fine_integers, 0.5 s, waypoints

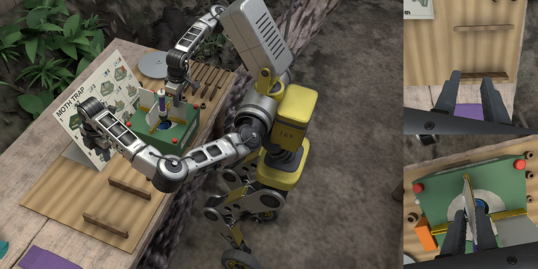R 360 64 243, 0 0 -100, -1 100 0, 14. L 456 420 284, 0 0 -100, -97 25 0, 29. Base. Camera -113 1003 1289, 24 -60 -76, -92 -40 3
35969,6375,24323,155,-31393,22,1391,45580,41974,28357,-19213,24852,-55,2859,0,0,0

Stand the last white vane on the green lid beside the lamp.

36294,5293,27326,-119,-31397,22,1391,45569,41991,28338,-19213,24851,-55,2859,-1,-2,-4
